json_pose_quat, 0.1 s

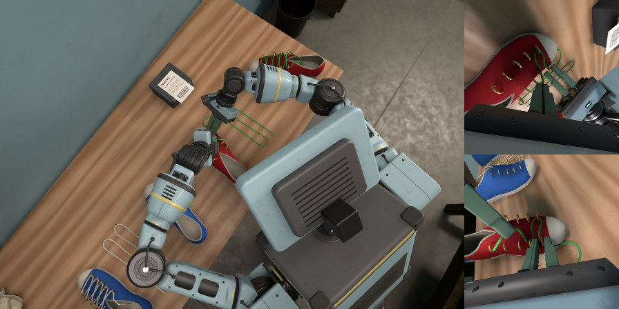R 594 32 60, -21 67 -71, 97 7 -22, 12. L 553 60 106, 21 -50 -84, 69 -53 49, 2. Base. Camera 321 182 1175, 14 -13 -98, -64 -77 1
{"right": {"position": [0.594, 0.032, 0.060], "rotation": [0.337, -0.658, -0.651, -0.172], "gripper": 0.012}, "left": {"position": [0.553, 0.060, 0.106], "rotation": [0.284, 0.874, 0.395, -0.008], "gripper": 0.002}, "base": [0.000, 0.000, 0.000]}

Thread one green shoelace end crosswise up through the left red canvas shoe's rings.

{"right": {"position": [0.595, 0.032, 0.061], "rotation": [0.336, -0.658, -0.651, -0.173]}, "left": {"position": [0.552, 0.059, 0.106], "rotation": [0.283, 0.874, 0.395, -0.007], "gripper": 0.000}}
